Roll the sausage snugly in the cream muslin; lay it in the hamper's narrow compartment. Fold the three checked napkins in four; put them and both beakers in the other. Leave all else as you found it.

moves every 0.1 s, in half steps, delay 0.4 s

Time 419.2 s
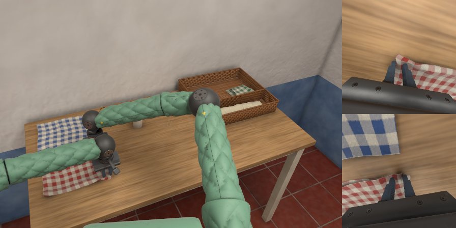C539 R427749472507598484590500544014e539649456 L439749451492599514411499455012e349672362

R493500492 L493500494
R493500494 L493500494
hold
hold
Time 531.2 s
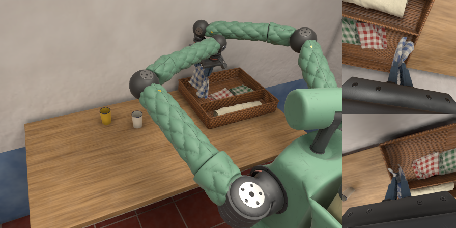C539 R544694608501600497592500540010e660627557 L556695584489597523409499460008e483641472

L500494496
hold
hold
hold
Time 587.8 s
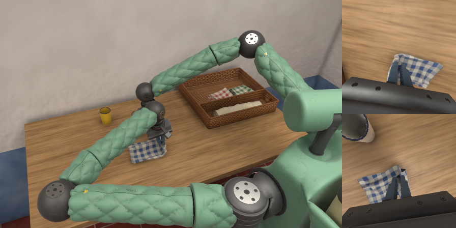C539 R487729510520598502592480534010e591622527 L497729482516598512408519465008e430676364

R468506485504500490500e446564479 L465506482504500490500
R471508486505500491500e453576491 L467506483504500490500
R476510488505500491500e455578490 L471508486505500491500
R475510486503500492500e455568480 L474510485503502492500
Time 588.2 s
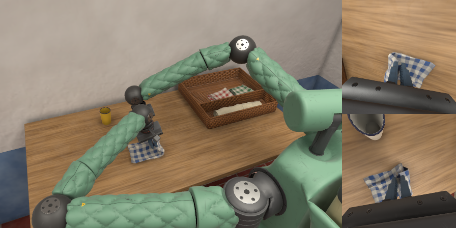C539 R479730507528596506590471533010e580626519 L488731478524596515410528466008e431677352

R477512486504500494500e454556471 L474510485503502492500
R478512488504502494500e453546463 L474510485503500492500
R480512489504502494500 L477514486504500494500
R484514492504500494500 L483516490504500494500
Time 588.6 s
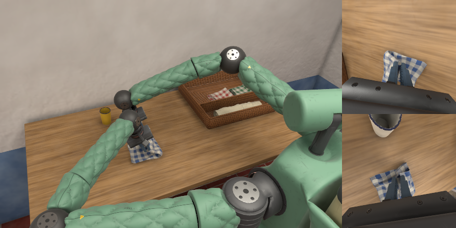C539 R472733504535593508588464532010e572638517 L481733475531593518412535468008e432678344

R488516492502500495500 L486516493502500495500
R491518493503500497500 L488516492
R491518495503500497500e472552479 L491518493501500497500
R494516496e476556488 L493516494
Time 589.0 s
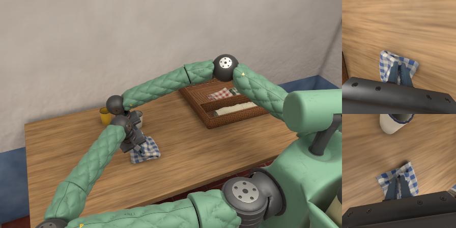C539 R467736501540591511586459530010e566643512 L475736472536591520414541469008e434680338

R496516495501500497500e478558489 L496516495501500497500
R498512496 L498512496
R501512497 L501510497501500497500
R504504498 L502504499
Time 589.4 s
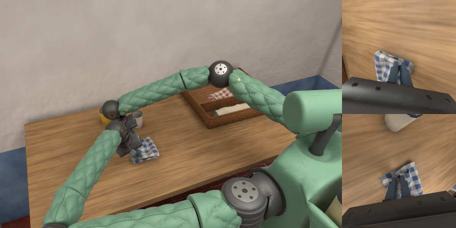C539 R465740500542590512585456529010e562650509 L473741471538590521415543469008e434681335

hold
hold
hold
hold
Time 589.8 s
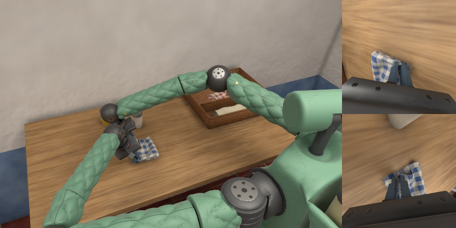C539 R464743500543589512584455529010e561653509 L472744471540589522416545470008e435681335

hold
R505498502 L504496500
hold
R503496501500500500500
R502496499 L502496499
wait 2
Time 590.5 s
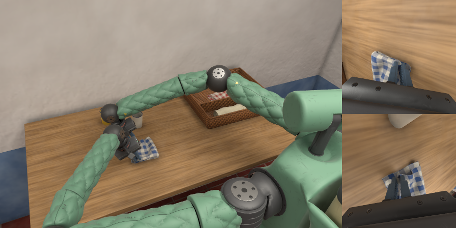C539 R465743500543589512585455529010e561653510 L472744471540589522416545470008e434681335

R497496497 L499496498
R489496494500500500510 L497496497500500500508
R489496494500500500507 L496496495
R492496497500500500518 L494496496500500500525
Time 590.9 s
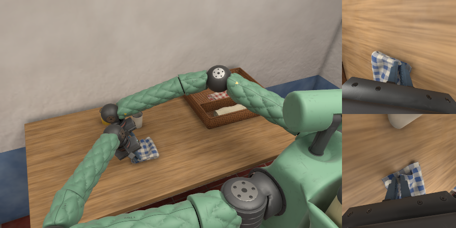C539 R465743500544589512584455529010e561653509 L472744471540589522416545470008e435681335

R494494496 L492492497
R493494494 L492492497
R493494494 L494494496
R496496495e482534483 L496496495
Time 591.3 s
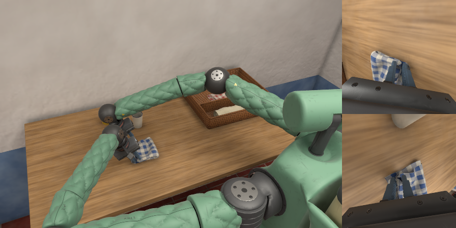C539 R462743499544589512584455529017e559655507 L471743470540589522416545470033e435681334

R493498494e482552488 L493498494
R486498493e483576490 L486498493
R479500487500498500500e479610487 L481500491
R480500489e481626484 L478498489
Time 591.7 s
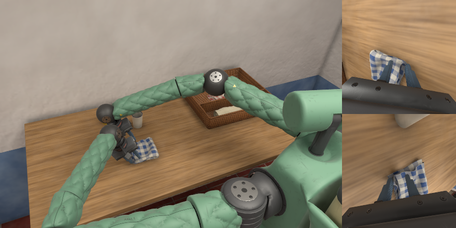C539 R460742498544589512584455529033e558656505 L469743470540589522416545470033e435681333

R489502494e485624480 L476498488e501502502
R497498499e488602477 L478496489e499500498
R502500499e488564475 L489496494
Re485526474
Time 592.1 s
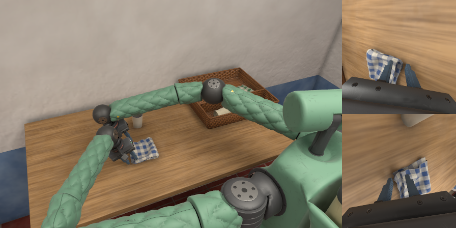C539 R455743496544589512584455530033e557674507 L464743468540589522416545470033e436681331

L502496499
R504494498
R504496500500502500500
R504496500
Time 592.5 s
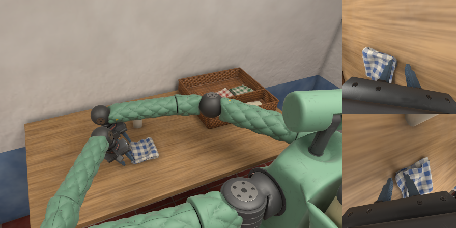C539 R454743496544589512584455530033e557687507 L461743467540589522416545470033e436681329

R502498499499500503500 L502496499500500504500
R498496496497500508500 L499496498497500510500
R496494495495500515500e498492501 L497494497495500513500
R493492494493500520500e502476510 L497492497492500518500
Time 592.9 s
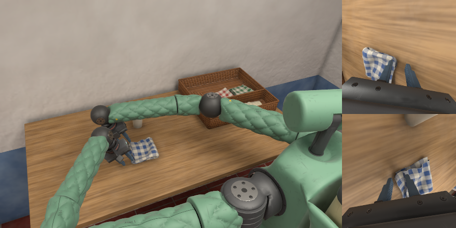C539 R454743496544589512584455529033e557687507 L461743467540589522416545470033e436681329

R491488495491500521500e507478512 L496490495491500521500
R491486493489500522500 L494486496492500523500
R491480493491498521500 L492478497494498522500
R491476495491498521500 L497476497494496522500
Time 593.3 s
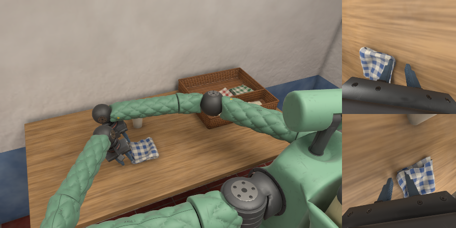C539 R453743495535593509588464531033e559683511 L460743466532593519412536468033e436680331

R495468493491498519503 L501470497496496521504
R504464498492498518500 L506462500498498520500
R517460499493498516506 L517458504499498518506
R532460504493498514500 L531458511500496515500
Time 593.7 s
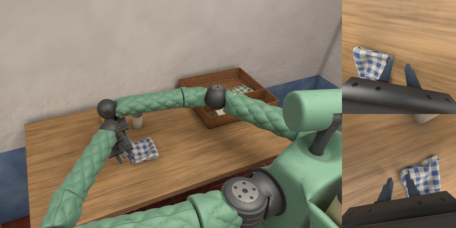C539 R450739494520598503592480533033e564682517 L458740466516598514408520466033e435679333

R542466507495498513500 L542466517502496514500
R546476511496498510500 L545478520501498513500
R547486513496498506503 L547488524502500510503
R550490516496498506500 L553492528503498507500
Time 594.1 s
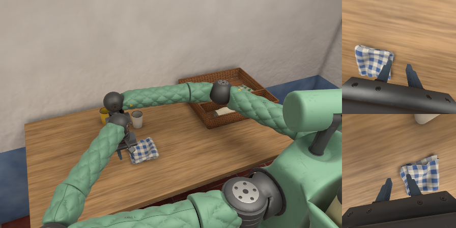C539 R453732494508600498593493535039e572680526 L461732467502599513407507463039e434678336

R554492517496498506500 L555492529503498507500
R553494519498498505500 L553494530500500506500
R546496518 L548494528500500504500
R537496515499500503500 L539496521502498504500
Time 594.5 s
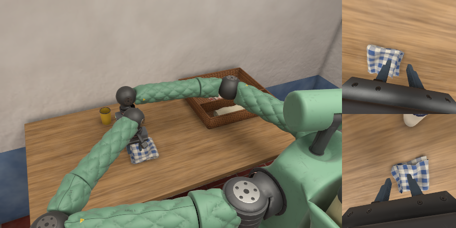C539 R463728497502600496593500537042e583681536 L471729472494599515408500462042e432677346

R525496507 L524496512502498504503
R512496502e500506500 Le499484513
Re493512494 L504496500
hold
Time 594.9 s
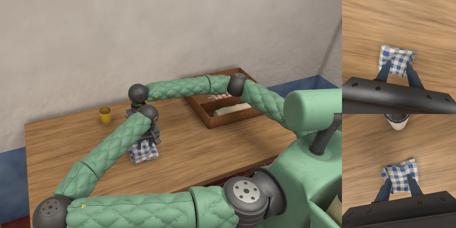C539 R472728501499600494592503538042e593682544 L481728478490598516408497461042e430677357

hold
hold
R503496501
hold
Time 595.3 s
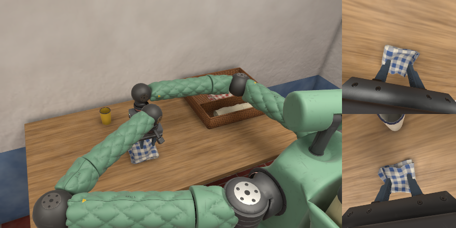C539 R473728501498600494593504538042e594683545 L482728478489598516408496461045e430674358

hold
R509504501 L512504502
R517512504498500501503 L519512505503500501500
R525520507 L525520509503502503500
R529524508 L528524510503500503500
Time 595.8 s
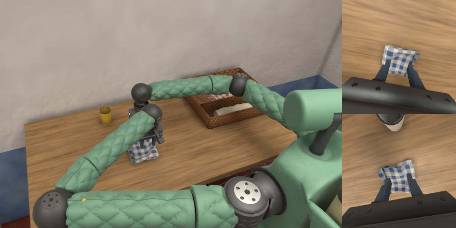C539 R474728502499600494593504538042e594683545 L482728478489598516408496461045e430674358

R528526506 L529526508503500503500
R526524505 L526524506505500502500
R520516502 L522516506
R514510503501500502500 L517510504503500501500
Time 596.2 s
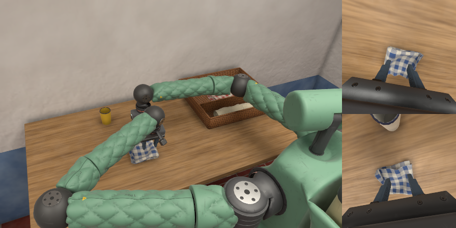C539 R477731503498600493593504538045e598686547 L486732480488598518408496461045e430676362

R510504503
hold
hold
L502498499
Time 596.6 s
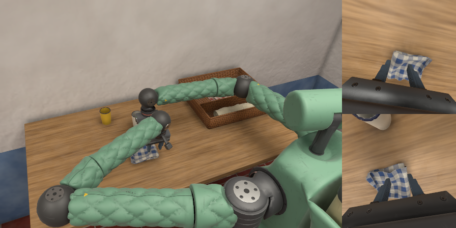C539 R481737504498600493593504538045e602688549 L491737481487597520408496461045e430678365

hold
hold
R506510498500500500503 L503508501
R507522497 L502522504
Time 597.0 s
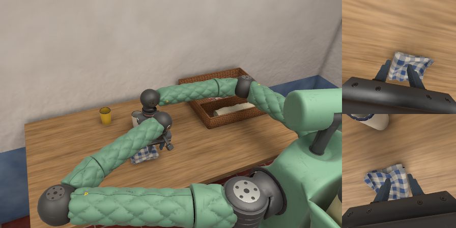C539 R482737504497600494593505538045e603688549 L491738481487597521408496461045e430678366

R506534498 L502532504
R504536498 L503534501
R502532499 L504532498
R502526499 L504526498
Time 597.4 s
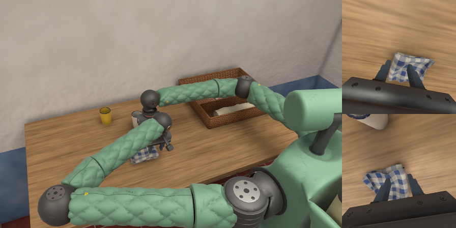C539 R483740504498600494593505538048e603690549 L491740482487597520408496461045e430679366

R504518498 L504516498
R504510498 L502510499
R502504499 L502504499
hold
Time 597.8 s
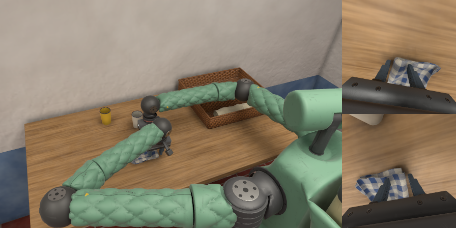C539 R483748504498600494593505538048e603694549 L491748482487597520408496461045e430682366

hold
hold
R499500498500500500492 L501502497500500500494
R497500497500500500485 L498502496500500500488
R496500495 L497502497
